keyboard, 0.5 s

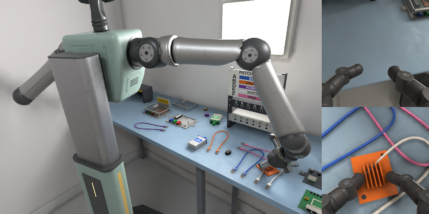R 404 633 730, -2 81 58, 99 -8 15, 28, tips 0 -24 145, 23 99 132, 0 22 146, -23 103 129. L -483 492 1413, 61 71 35, 49 1 -87, 34, tips 0 27 145, 23 -96 135, 0 -25 147, -23 -100 131. Base. Camera 660, -4 40 91, 100 9 0

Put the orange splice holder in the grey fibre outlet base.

R> f1 x8 thumb 0 3 0 middle 0 -4 0
